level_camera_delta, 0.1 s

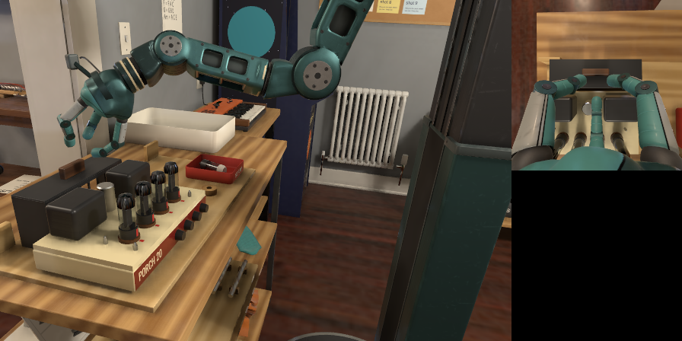R -321 227 680, -55 82 15, 62 28 73, 38, tips 0 -27 153, 23 14 152, -24 14 152. Base. Camera 1223, 2 37 93, 100 -5 0

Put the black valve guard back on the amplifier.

R485511503497500490501t500500500i500500500m500500500 B500500500
